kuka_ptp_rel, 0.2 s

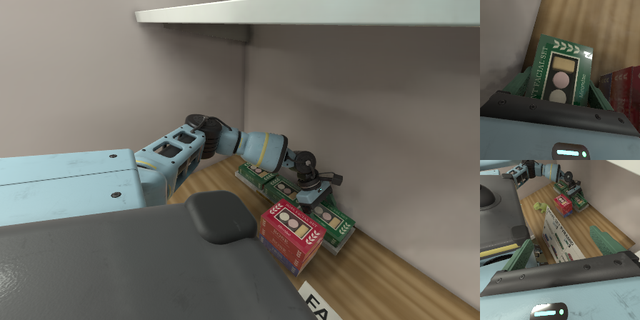R joints 90 71 -1 131 -41 87 4, 247 -234 490, 22 78 -58, 96 -26 1, 110. L joints 98 54 -98 84 -62 47 -68, 559 251 48, 16 -59 -79, -98 -17 -8, 96. Torso joints 451. Base. Head 59 37. Camera 132 75 560, 41 69 -60, 86 -51 0

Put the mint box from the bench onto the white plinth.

R: PTP_REL {A1 0.07, A2 -0.05, A3 -0.12, A4 -0.03, A5 -0.06, A6 0.01, A7 0.00}
L: PTP_REL {A1 -2.11, A2 -0.89, A3 1.73, A4 -3.02, A5 3.89, A6 1.83, A7 -3.08}
L: GRIP(83.6)
